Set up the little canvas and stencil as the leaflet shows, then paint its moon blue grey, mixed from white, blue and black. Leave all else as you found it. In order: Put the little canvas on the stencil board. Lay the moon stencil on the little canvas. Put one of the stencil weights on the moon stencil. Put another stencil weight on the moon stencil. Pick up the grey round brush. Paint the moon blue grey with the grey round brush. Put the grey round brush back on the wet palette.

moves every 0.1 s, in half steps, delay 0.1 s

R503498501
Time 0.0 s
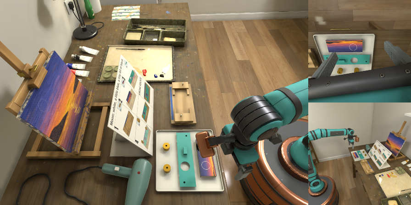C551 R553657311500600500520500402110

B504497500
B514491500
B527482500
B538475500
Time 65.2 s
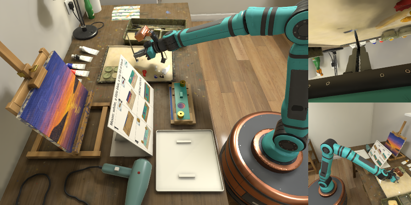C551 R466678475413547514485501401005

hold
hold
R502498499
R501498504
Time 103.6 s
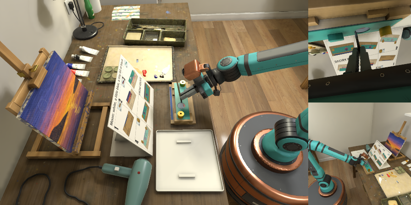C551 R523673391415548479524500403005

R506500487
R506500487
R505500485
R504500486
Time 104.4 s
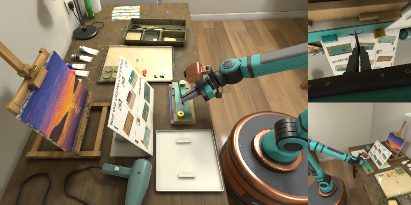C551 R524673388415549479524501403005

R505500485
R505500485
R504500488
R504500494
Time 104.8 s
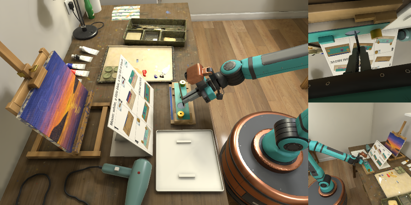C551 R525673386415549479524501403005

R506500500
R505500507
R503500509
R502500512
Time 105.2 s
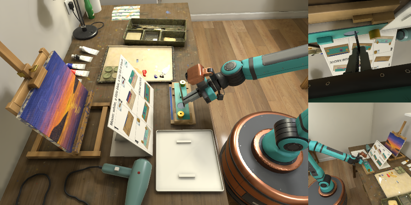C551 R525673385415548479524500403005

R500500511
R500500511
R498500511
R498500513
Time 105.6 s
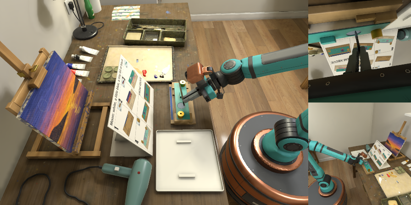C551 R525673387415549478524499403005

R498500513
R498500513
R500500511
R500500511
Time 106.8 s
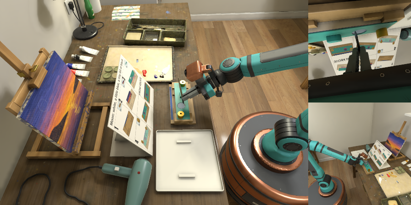C551 R525673390415548479524500403005

R504500488
R504500488
R505498490
R505488496500500494500
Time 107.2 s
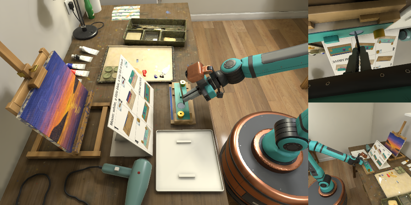C551 R525673388415549479524501403005

R505478502502500489500
R505470513505498479500
R507472521506498470500
R507472527508500463500
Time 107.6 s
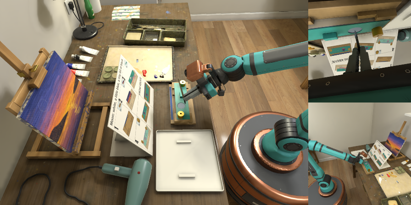C551 R526670388419554480524500403005

R509474531509502459500
R510476528508502463500
R509480525508500469500
R508486516505500479500
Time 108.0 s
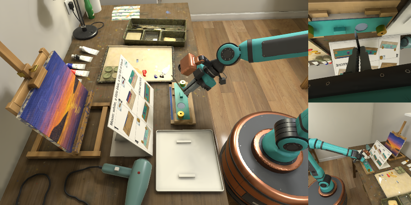C551 R527666393433573483524500403005

hold
hold
hold
R494496525500504500500
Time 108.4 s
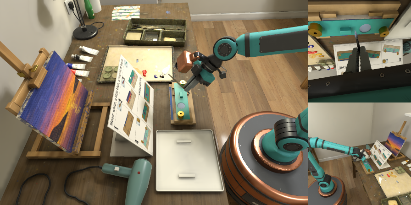C551 R528664395441579485524500403005

R485496554499510498500
R474496588501514496500
R466496609501518496500
R463496623501520496500
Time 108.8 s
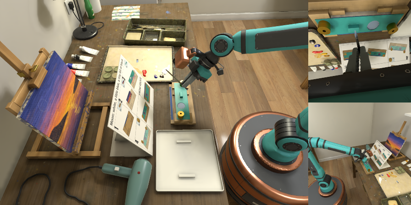C551 R526664401441579487521499402005

R463496630500522494500
R463494630502522493500
R461494630502522493500
R461494630502522495500
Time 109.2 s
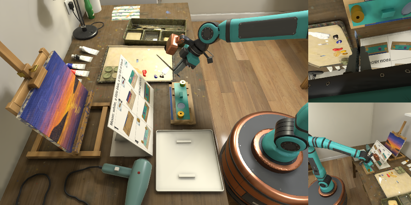C551 R517664425443582494507498400005

R461496630502522495500
R462494628502522495500
R462494628502522493500
R460496627501520491500
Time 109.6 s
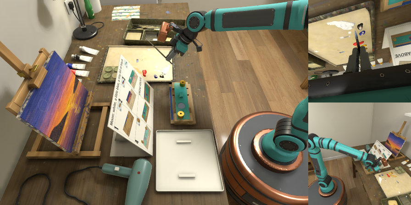C551 R510663449446584502494498400005

R457500623500518487500
R450508617499516479500
R442514607498512471500
R439522591496506463500
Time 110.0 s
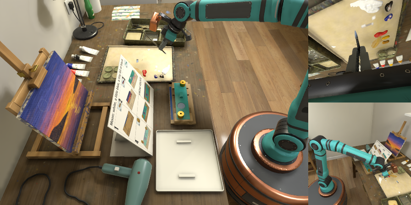C551 R501664471454588507483499402005

R439526574494500460500
R440528559493496456500
R442526552493494456500
R441528550492494454500
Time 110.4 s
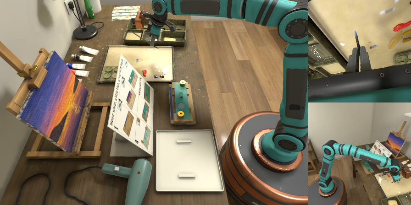C551 R490668486476597505481500402005

R441526550491496457500
R443526548491496457500
R445524549491496457500
R448530546492494458500
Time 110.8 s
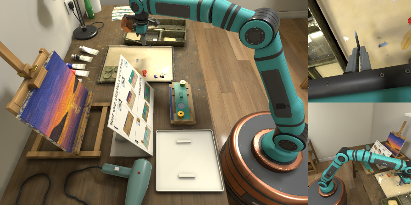C551 R478674495504600500484501401005

R451538543492494460500
R464548530494496470500
R480558516
R496550506
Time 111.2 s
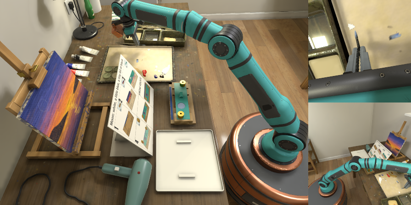C551 R469681502528596496487500401005

R500534500499500498500
R502518499
R499508498
hold
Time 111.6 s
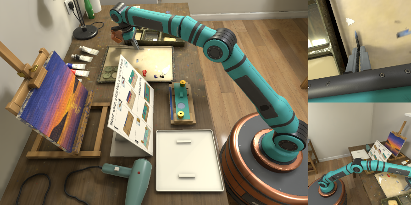C551 R468688503531595496487499401005

hold
hold
hold
hold
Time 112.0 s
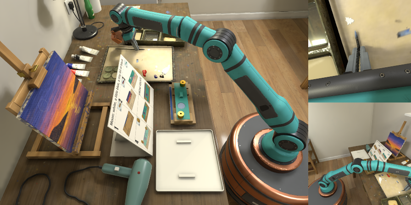C551 R468689503531595496487499401005

R503496497
hold
hold
hold
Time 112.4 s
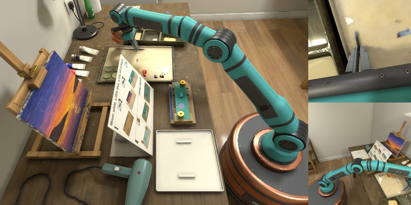C551 R468689503531595496487499401005

R502496499501500502528
hold
R504494499
hold
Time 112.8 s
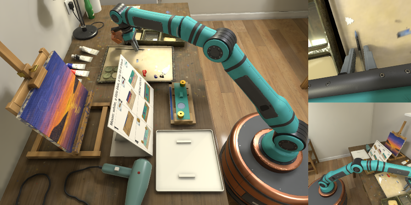C551 R468689503530595496487500401030

hold
R502480499
R503458497
R514432491502502506500
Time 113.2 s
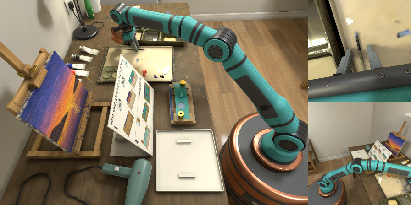C551 R468688503530595496487500401033

R526416482505506515500
R541420473509510525500
R552440467511512532500
R559460462511514537500
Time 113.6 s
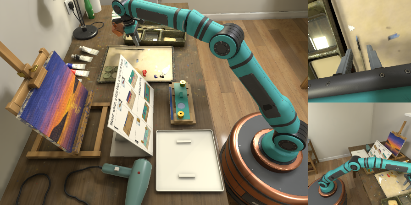C551 R472676501523597497484501401033

R561466462511514538500
R561466462512514540500
R561466462512516540500
R560464460511516538500
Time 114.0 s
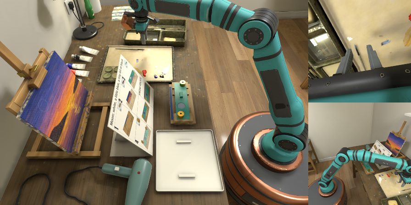C551 R482669495500600503476503403033

R558464460511514538500
R559464462511514538500
R559464464511514538500
R553468469509512533500
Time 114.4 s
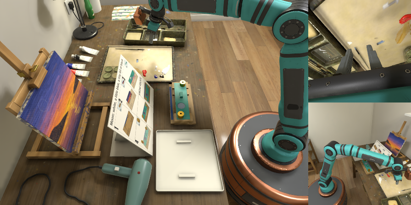C551 R491665489480597509467502406033

R540474475509510525500
R524484485505506513500
R512492492
R505496496501500502500
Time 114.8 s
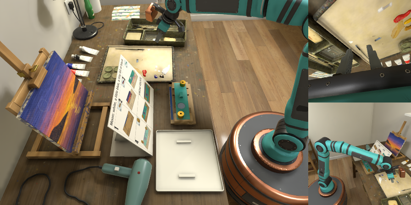C551 R500659484462591517460500408033

hold
hold
hold
hold
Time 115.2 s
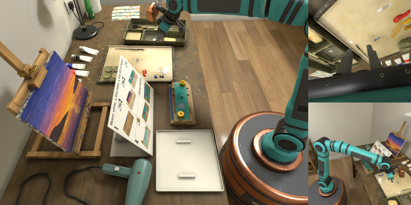C551 R500659483461591517460500409033

hold
hold
hold
hold
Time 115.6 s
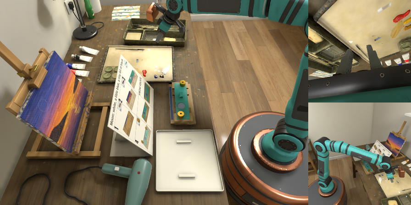C551 R500659483461591517460500408033

hold
hold
hold
hold
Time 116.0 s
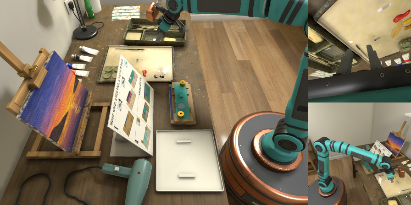C551 R500659483461591517460500408033

hold
hold
hold
hold
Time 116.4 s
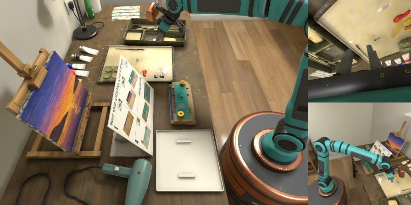C551 R500659483461591517460500408033

done
